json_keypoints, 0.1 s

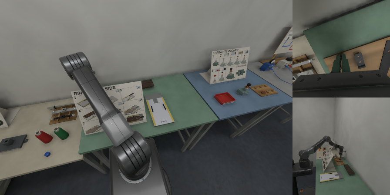R 708 248 27, 0 0 -100, -23 -97 0, 4. Base. Head -14 47. Camera -90 -18 721, 66 -17 -73, -24 -97 0
{"arm": {"points": [708.5, 248.4, 147.3, 710.7, 259.8, 27.3, 705.3, 236.7, 27.3]}, "base": [0.0, 0.0, 0.000], "head": [-0.244, 0.821]}

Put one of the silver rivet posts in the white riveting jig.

{"arm": {"points": [708.5, 247.6, 154.7, 710.6, 257.4, 34.8, 706.0, 237.9, 34.7]}, "base": [-0.1, 0.1, 0.000], "head": [-0.245, 0.820]}
